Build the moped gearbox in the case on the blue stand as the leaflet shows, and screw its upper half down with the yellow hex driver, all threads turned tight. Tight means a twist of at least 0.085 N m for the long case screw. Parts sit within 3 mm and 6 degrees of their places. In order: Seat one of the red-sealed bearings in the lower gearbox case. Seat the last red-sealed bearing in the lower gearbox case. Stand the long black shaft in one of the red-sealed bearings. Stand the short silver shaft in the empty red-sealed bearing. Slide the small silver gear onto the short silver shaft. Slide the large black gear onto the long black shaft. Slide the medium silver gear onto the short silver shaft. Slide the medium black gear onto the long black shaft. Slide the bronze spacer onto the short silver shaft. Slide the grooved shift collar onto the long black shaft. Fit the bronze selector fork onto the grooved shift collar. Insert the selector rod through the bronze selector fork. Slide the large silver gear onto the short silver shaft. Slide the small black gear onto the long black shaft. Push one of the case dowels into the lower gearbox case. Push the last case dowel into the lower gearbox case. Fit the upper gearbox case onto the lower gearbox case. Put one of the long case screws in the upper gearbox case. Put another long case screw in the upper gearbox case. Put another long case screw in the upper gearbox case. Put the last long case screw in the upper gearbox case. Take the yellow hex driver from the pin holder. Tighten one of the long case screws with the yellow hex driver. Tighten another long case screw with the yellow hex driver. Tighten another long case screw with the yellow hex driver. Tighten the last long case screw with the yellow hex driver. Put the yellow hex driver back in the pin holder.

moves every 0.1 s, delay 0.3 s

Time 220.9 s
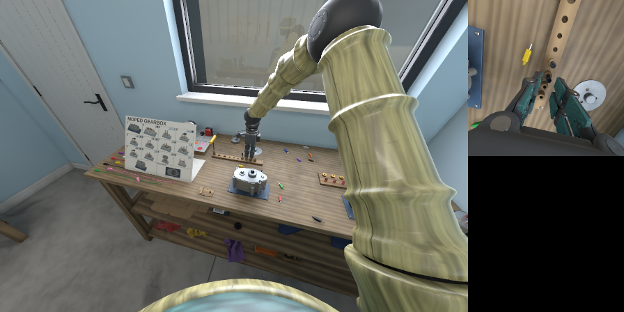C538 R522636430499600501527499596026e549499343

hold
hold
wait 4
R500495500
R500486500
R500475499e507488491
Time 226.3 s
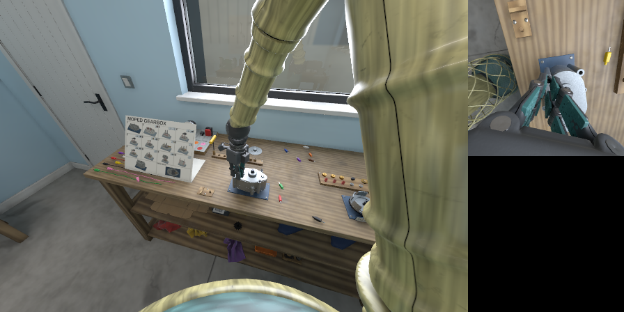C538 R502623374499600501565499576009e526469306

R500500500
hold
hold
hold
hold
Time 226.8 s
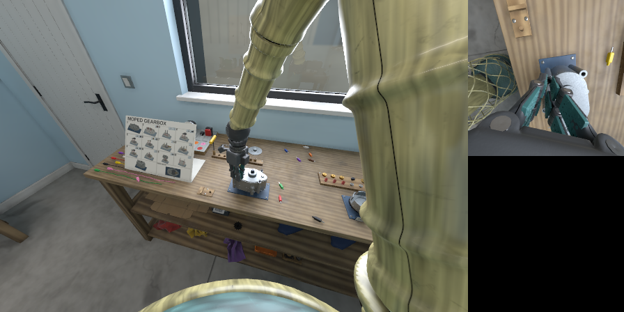C538 R502625374499600501565500576008e525469306

hold
R500500500500500500517
R501500501
hold
hold
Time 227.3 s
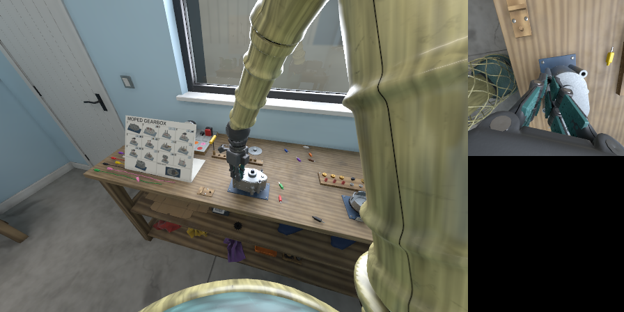C538 R502625374499600501565500576010e526469307

R499499499
R499493499
R500486500
R502482508500498500500
R504484519500496500500
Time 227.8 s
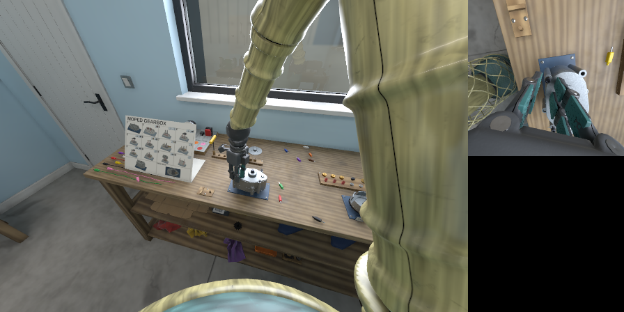C538 R502624374499600501565500576026e526469306

R507491532500493500500
R510498542500491500500e518513526
R511504546500490500500e519518532
R511508548500490500500e517521534
R510510547500490500500e514523534
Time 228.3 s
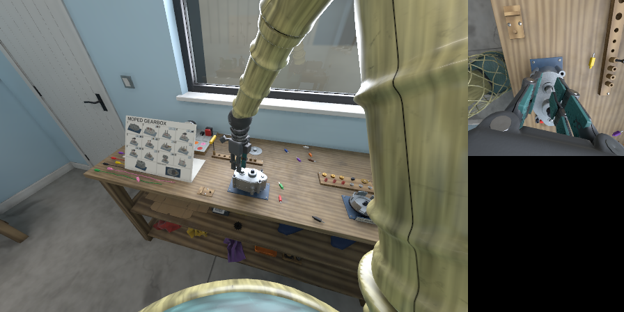C538 R505617387499600501557500582026e532470310

R510511546501490500500e514525532
R510513545501490500500e513526531
R510514545501490500500e513528531
R510514544501491500500
R509513541501491500500
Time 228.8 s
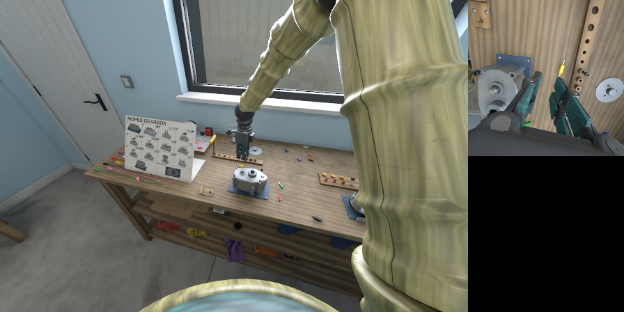C538 R511623413499600500540500592026e541483328

R507512531501493500500
R504513519501496500500
R501509508
R499503502
hold
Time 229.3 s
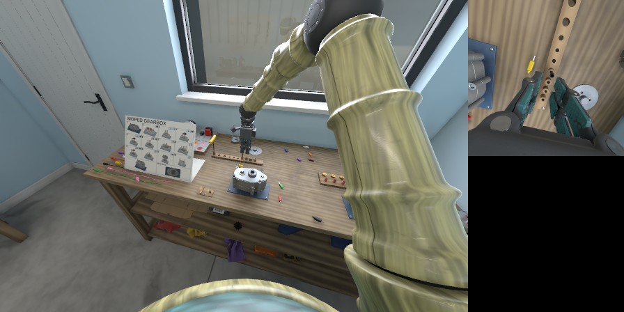C538 R516630431499600500527500596026e545497341

hold
R500505500
R499510500
R499512499
R500510499
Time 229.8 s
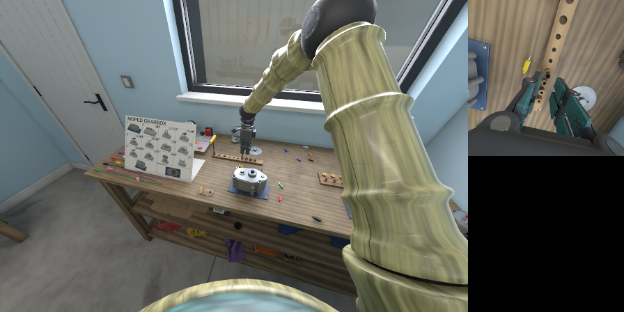C538 R516632432499600501527499596026e545498342

R500505500
R500501500
hold
hold
R500499500500500500474
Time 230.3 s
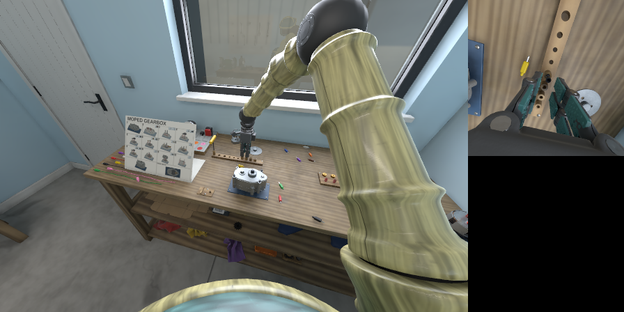C538 R516636432499600501527499596026e544500344

hold
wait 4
R499499499
R499490499e504496497
R500479500e506490493
R500466499500499500500e505483488
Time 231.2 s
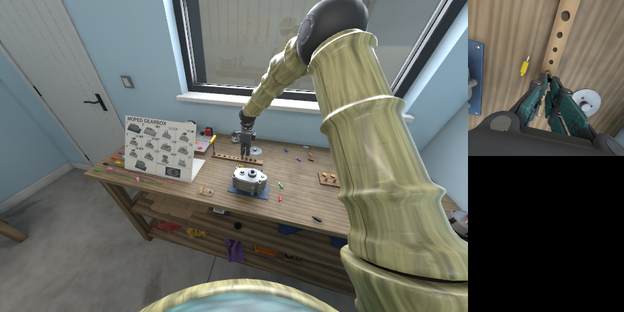C538 R516636432499600501527499596009e544500343

R498459495500498500500e504479483
R495462484500495500500e505475478
R493470471499491500500e506473475
R490477460500488500500e507471473
R488482453500486500500e508472471
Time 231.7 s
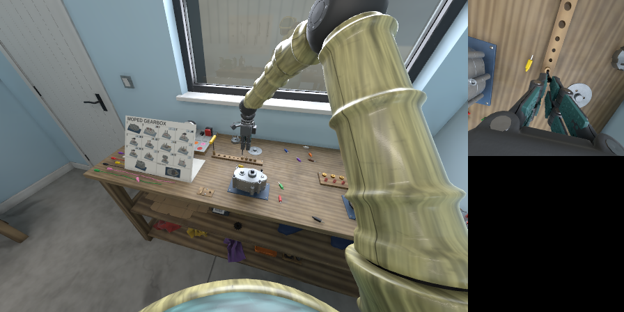C538 R516621431499600502525499597009e547490335

R487485450499484499500e508474471
R487486450499484499500
R488488453499485500500
R490493459499487500500
R494503474499492500500
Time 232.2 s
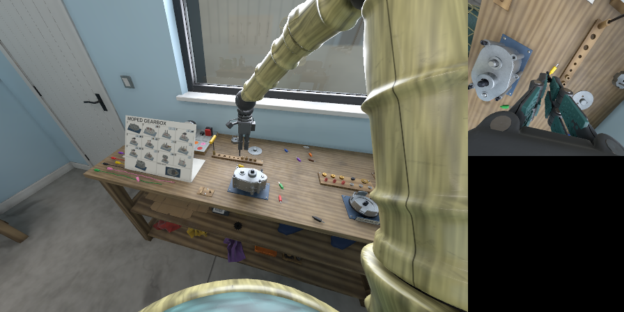C538 R509609405499600502497498600009e550475319

R497512488499496500500e503502503
R498511497
hold
hold
hold
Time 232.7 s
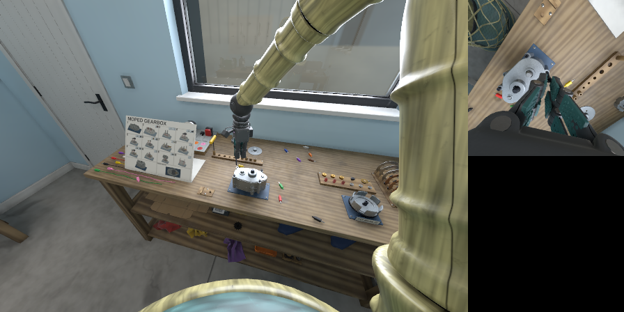C538 R505611392499600501483499599009e551472314

R500501500
R502502501
R503503500
R504503500
R503504500
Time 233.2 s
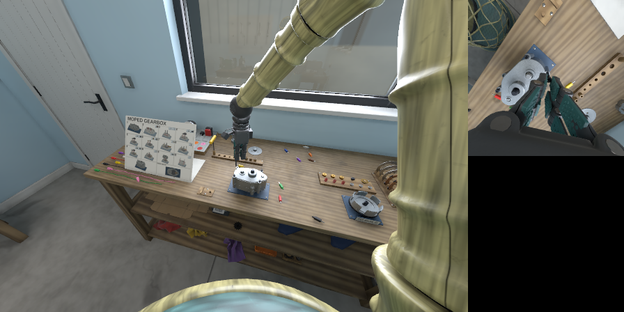C538 R506611392499600501483499599009e552472315

R501505500
R500506500
R500505500
R500505500
R500506500
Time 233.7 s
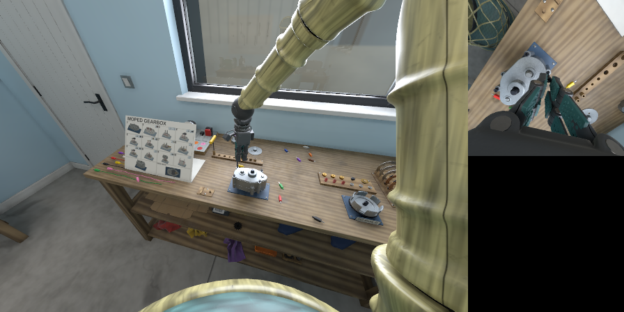C538 R507613392499600501483499599009e552473316

R500506500
R500505500
R500505500
R500505500
R499505500
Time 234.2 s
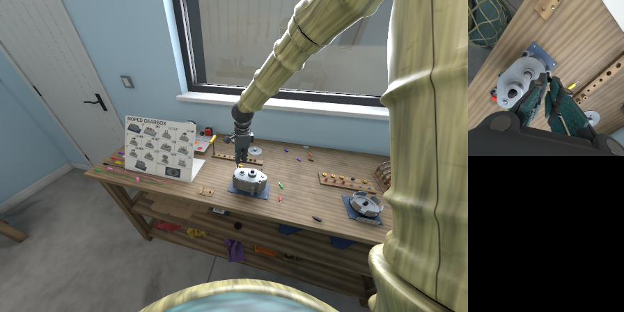C538 R507616392499600501483499599009e551474318

R499506500
R500506500
R500505500
R500505499
R500506499
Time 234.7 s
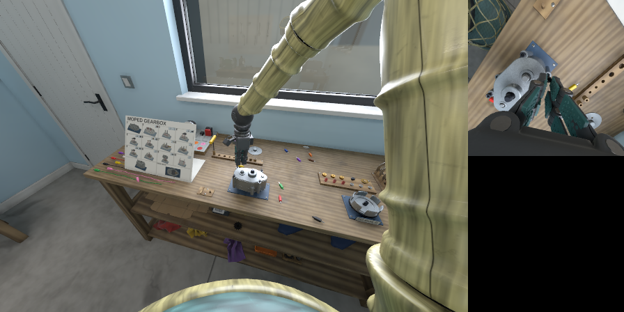C538 R507620393499600501483499599009e549475319

R500505500
R500505500
R499505500
R499506500
R500504500
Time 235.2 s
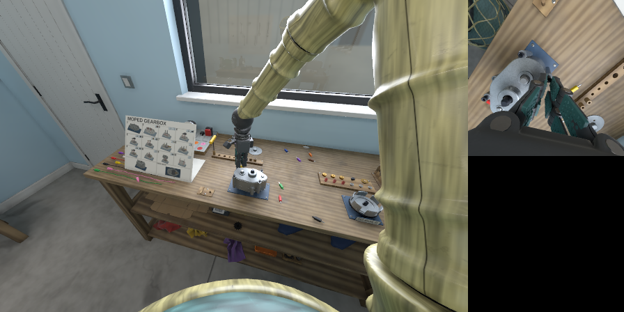C538 R507623392499600501483499599009e549476321

hold
hold
R499500500500500500511
hold
hold
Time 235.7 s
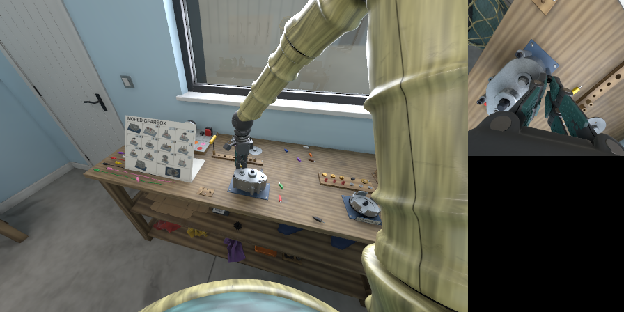C538 R507625393499600501483499599009e548477322

hold
R500495499e505498498
R500486500e508495494
R500485500
R500492500
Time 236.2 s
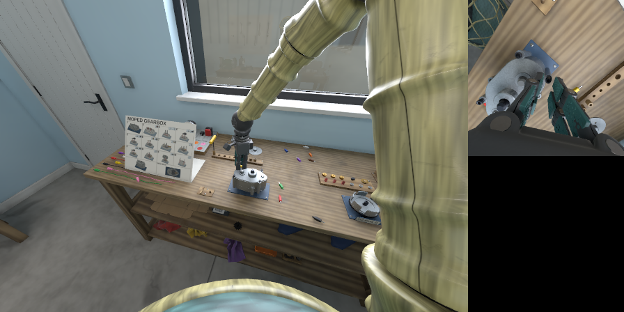C538 R507624392499600501483499599020e549477322

hold
hold
hold
R493492509500494500514
R484485520500487500500
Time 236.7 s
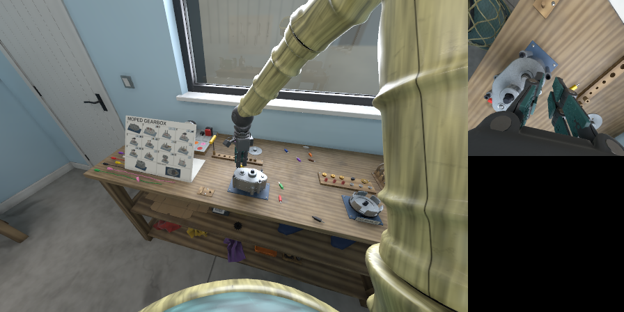C538 R507620393499600501483499599020e550476320

R476487531500481500500
R472492537500477500500
R470494539500476500500e500526528
R470494539501475500500e499528528
R470494539501475500500e495529527
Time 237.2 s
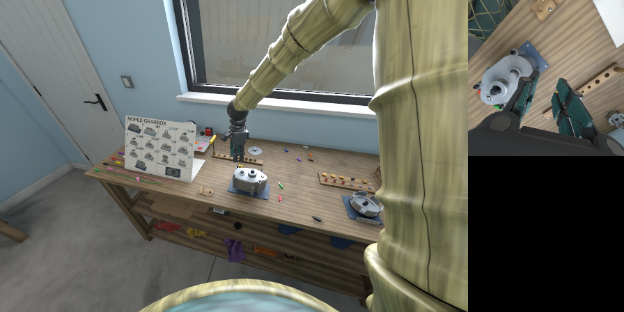C538 R498615405499600501458499591034e550481327

R469494539501475500500e491530527
R469495539501475500500e489532526
R470496539501476500500
R471497538500477500500
R473499535500478501500
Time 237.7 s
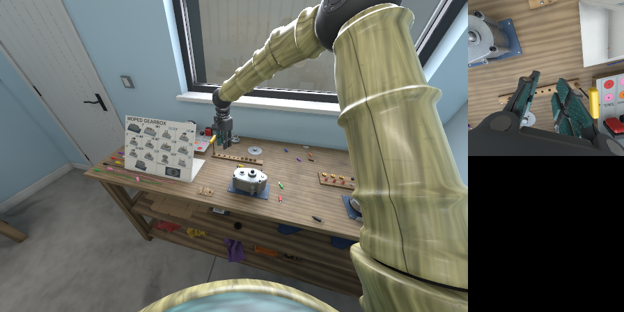C538 R483612425499600500424499565034e547498342

R478500528501482501500
R484500520501487500500
R492499510501493500500
hold
hold
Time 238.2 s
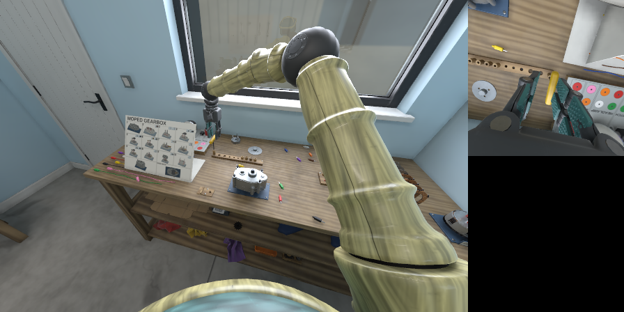C538 R470611443499600500405499531034e538514352

hold
R499506500
R499514500
R499519500e502509505
R500521500
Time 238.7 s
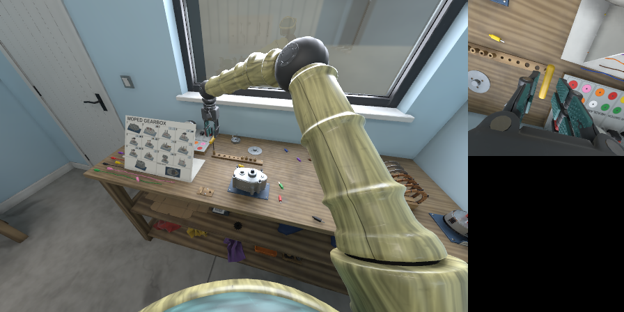C538 R469611445499600500404499527034e537516353

R500518500
R500513499
R500506499
hold
hold
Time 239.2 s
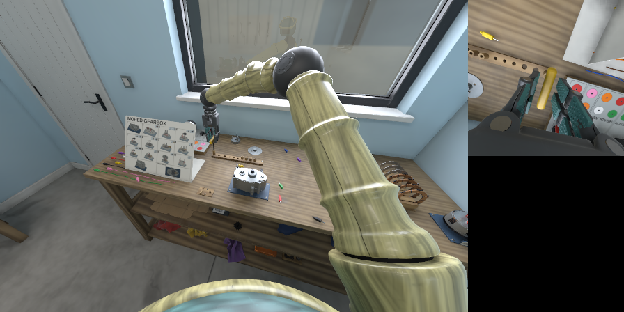C538 R469621445499600500404499527034e537520355

hold
R499499500500500500466
hold
hold
hold
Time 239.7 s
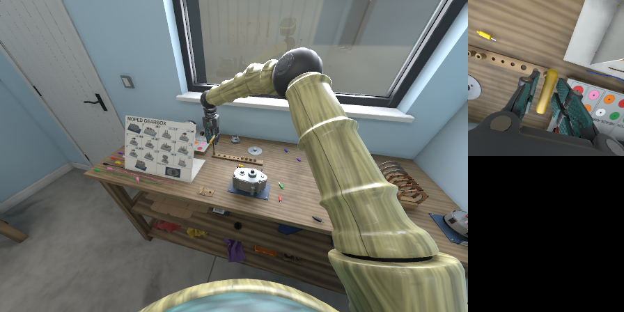C538 R469622445499600500404499527034e537520355

hold
hold
hold
hold
hold
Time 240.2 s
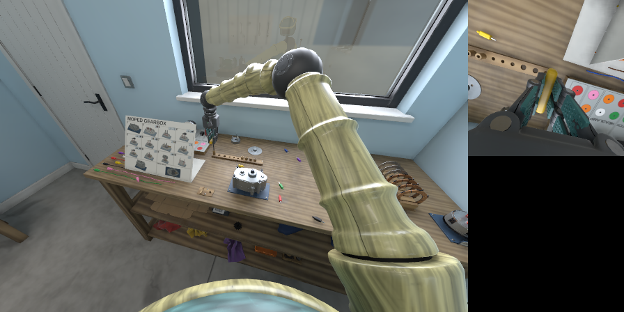C538 R469622445499600500404499527015e537520355

hold
R500498500
R500490500
R500478500
R500465499500499500500
R501457497500495500500
R505465491500483500500e516484493
R510476485500469500500e527487495
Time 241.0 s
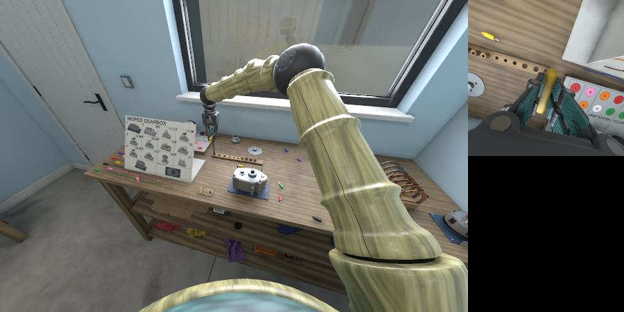C538 R469613445499600500404499527014e537516353

R514487481500458500500e533490496
R516492477500451500500e536492497
R515495475499449499500e538496497
R515494475499448499500e538499498
R516494477499448500500e537501498
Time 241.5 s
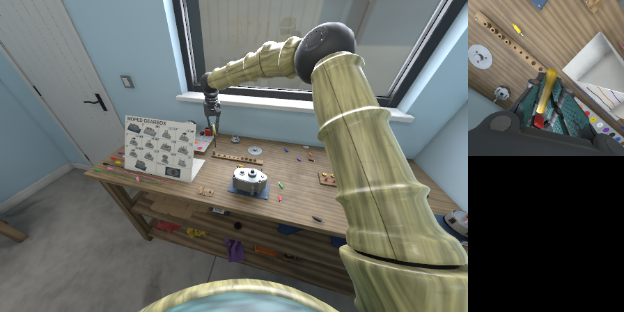C538 R474601436499600501406499466014e551509349

R516494476500448500500e537502497
R516494476500449500500e537504497
R516494476500448499500e535506498
R516495476499448499500e534508498
R515495476499448499500e533508497
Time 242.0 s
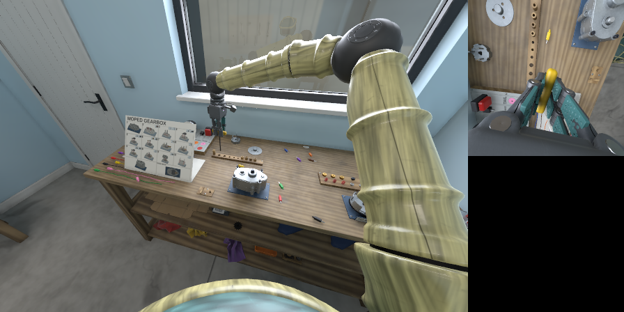C538 R484597422499600501486501401014e572509348

R515494476500449500500e532509496
R516494476500448500500e532509495
R516495476499448499500e531511495
R515495476499449499500e530512496
R515496476500449499500e529512495
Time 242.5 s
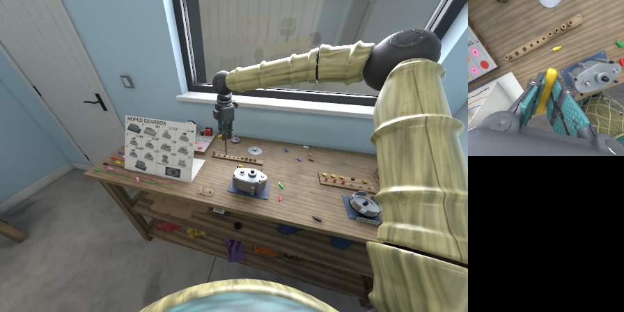C538 R491595410500600501568501427014e591513345

R515496477500449500500e528512494
R515497477499450500500e527514495
R514499479499454499500e524513495
R511502483500464499500e517510496
R506504489500476500500e511509498
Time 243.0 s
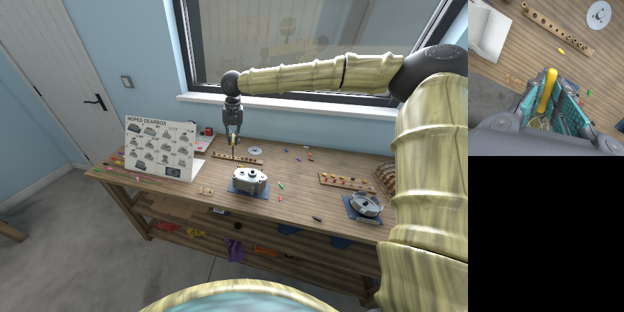C538 R500593397499600501599501514014e606520342

R502503495499488500500
hold
hold
hold
R500503499
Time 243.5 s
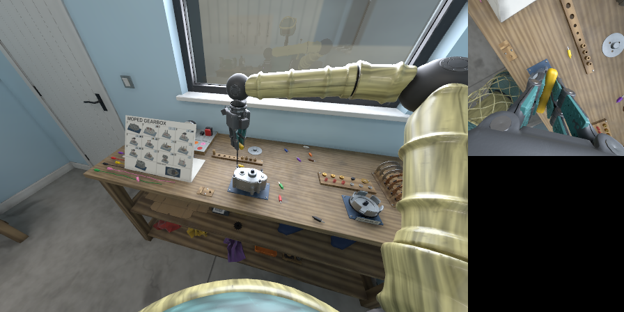C538 R503594392499600501586500551014e612523341

R500506499
R500506499
R500504499
R499504500
R499505500
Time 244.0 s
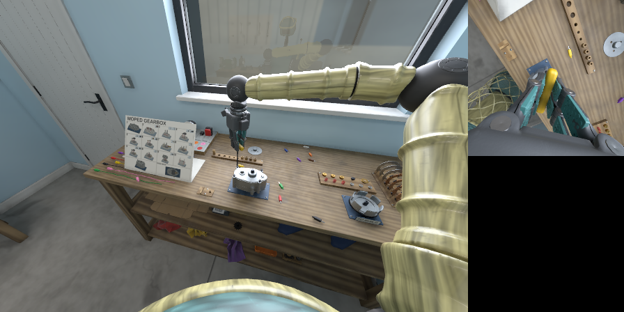C538 R503596391499600501586500551014e612524341

hold
hold
R500505501
hold
hold
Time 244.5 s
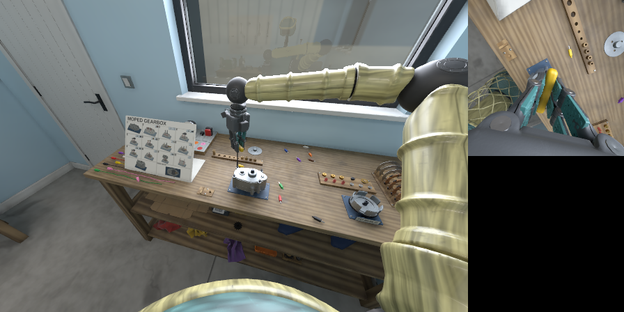C538 R503596391500600501586500551014e612524342

R499502501
R499500501
R499499501
R499500501
R500502500
R500504500
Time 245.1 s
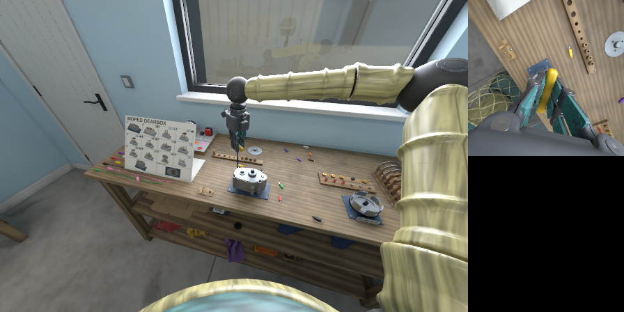C538 R503596391499600500586500551014e611524341

R500505500
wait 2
R500502500
R501500500
hold
R501500500500500500500
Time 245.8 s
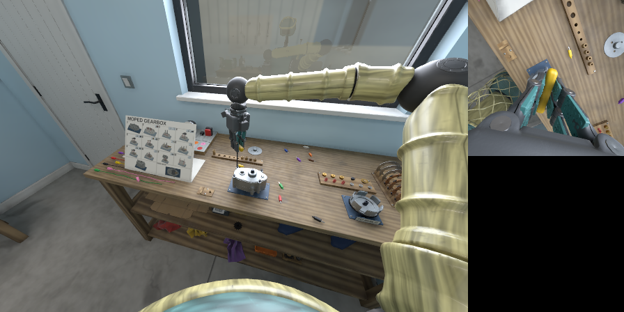C538 R503596392499600501586500551014e612524341

R500502500
R500504500
hold
R500502500
hold
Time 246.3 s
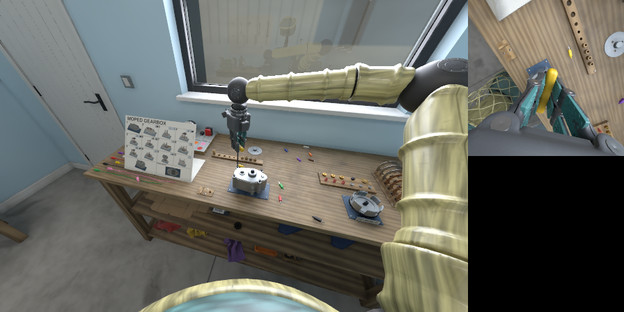C538 R503597392499600500586501551014e612524341

hold
R500501500500523500500e499497499
R500501500500545500500
R500501500500553500500e495485495
R500501500500554500500
R500501500500553500500e494483494
R500501500500553500500
